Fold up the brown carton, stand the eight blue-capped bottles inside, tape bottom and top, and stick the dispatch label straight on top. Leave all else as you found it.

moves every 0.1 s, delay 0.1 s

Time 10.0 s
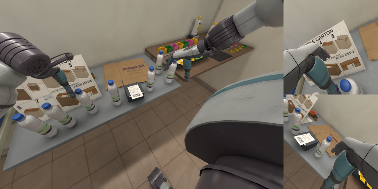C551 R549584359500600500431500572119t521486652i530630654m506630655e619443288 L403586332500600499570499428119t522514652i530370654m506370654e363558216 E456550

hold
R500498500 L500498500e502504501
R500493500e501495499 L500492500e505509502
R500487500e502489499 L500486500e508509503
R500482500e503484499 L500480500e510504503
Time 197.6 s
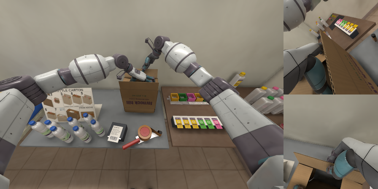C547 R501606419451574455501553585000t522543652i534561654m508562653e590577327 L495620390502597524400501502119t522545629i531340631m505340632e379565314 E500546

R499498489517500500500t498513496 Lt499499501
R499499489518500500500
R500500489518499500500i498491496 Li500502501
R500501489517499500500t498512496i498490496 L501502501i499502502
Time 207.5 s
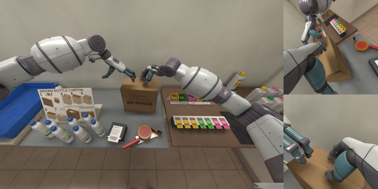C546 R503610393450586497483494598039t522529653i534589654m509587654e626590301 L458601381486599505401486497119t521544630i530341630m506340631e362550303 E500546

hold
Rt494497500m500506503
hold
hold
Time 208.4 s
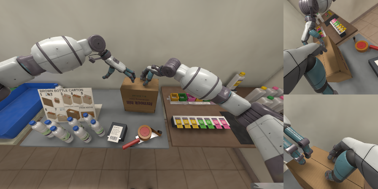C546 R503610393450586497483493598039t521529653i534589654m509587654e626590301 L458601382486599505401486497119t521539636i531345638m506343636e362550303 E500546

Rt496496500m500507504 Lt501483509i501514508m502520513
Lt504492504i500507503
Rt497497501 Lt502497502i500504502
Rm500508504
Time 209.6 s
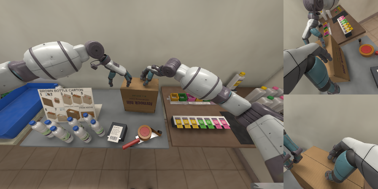C546 R503610393450586497483493598040t520528653i534589654m509588655e626590301 L461604373488599502404489475087t522496653i533391655m509386655e356551297 E500546

L507513477500482497500t500489500i500511500m500510500
Rt499495501 L507515477500482497500t500490500i500511500m500510500
Rm500509503 L507515478500482496500t500491500i500505500m500511500
Rt500495500 L506517478500481496500t500492500i500505500m500506500
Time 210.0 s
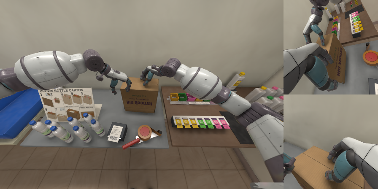C546 R503610393450586497483493598040t520528653i534589654m509588655e626590301 L464609363492600500414493449060t521483653i533404655m509400655e351552290 E500546

L507518477500481497500t500498500m500505500
L507520477500481497500t500497500m500503500
L507521478500482497500t500497499i500502499m500503499
Rt499495501 L507522478500482497500t500500499i500501500m500501500e499513495
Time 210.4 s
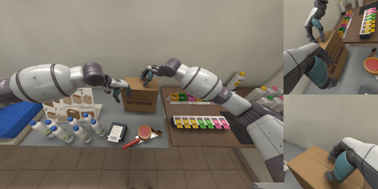C546 R503610393450586497483493598041t521528653i534589654m509588654e626590301 L468616352497600499432497427048t521477653i533409655m509408655e348557285 E500546

Rm499509503 L507522477500481497500t500499500i500499500
L507523477500481497500i500499500
L507523477500481497500
L507522477500481497500
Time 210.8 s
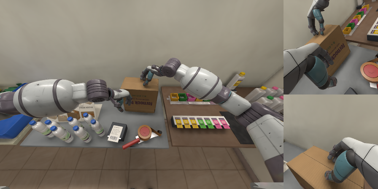C546 R503610393450586497483493598041t521528653i534589654m509589654e626590301 L471625341502600499455500411045t522475653i533409654m509409655e348564283 E500546

L507523477500482498500
L507525477499482498500e512526505
Rm500508503 L507527477499481497500e514529505
L507528477500481498500e516533504
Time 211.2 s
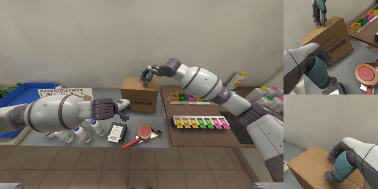C546 R503610393450587497483493598041t521527653i534589654m509589654e626590301 L475635331506600500481501402045t522474653i533409654m509409655e352575284 E500546

Rt499496501 L507530476500482498500e519537503
L507530477500482498500e521539501
L507533476499481498500e523541499
L508533477500481498500e524541496
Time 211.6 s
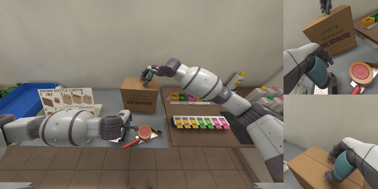C546 R503610393450587497483493598041t522527654i534589654m509589654e626590301 L478647320511599502509501400045t522474653i533409654m509409655e359590284 E500546

L507533477500482498500e524540493
Rt499496500 L507532478500484498500e523538492
Rm499507504 L506527482500486498500e520532492
L504519488499490499500
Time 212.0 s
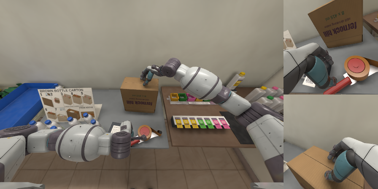C546 R503610393450587497483493598041t522527654i534589654m509589654e626590301 L481660310514599506536501407045t522474653i533409654m509409655e368607281 E500546

L502512494499494500500
L501507498
hold
Rt499497500 L499501502500500500500
